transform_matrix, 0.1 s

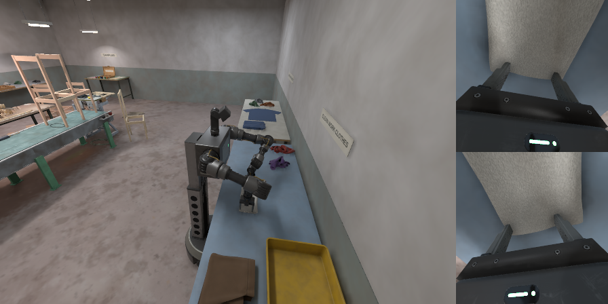R 341 -138 23, -2 0 -100, 100 2 -2, 86. L 336 129 22, -1 0 -100, -100 -2 1, 85. Base. Camera 416 -1231 1180, -18 84 -50, 98 22 2
right matrix: -0.020 1.000 -0.017 0.341 1.000 0.020 0.004 -0.138 0.004 -0.017 -1.000 0.023; gripper: 0.086
left matrix: 0.020 -1.000 -0.014 0.336 -1.000 -0.020 0.003 0.129 -0.003 0.014 -1.000 0.022; gripper: 0.085
base: 0.000 0.000 0.000

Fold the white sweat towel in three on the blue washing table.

right matrix: -0.019 0.999 -0.027 0.337 1.000 0.019 0.002 -0.138 0.003 -0.027 -1.000 0.021; gripper: 0.088
left matrix: 0.020 -1.000 -0.021 0.333 -1.000 -0.020 0.003 0.129 -0.003 0.021 -1.000 0.019; gripper: 0.087
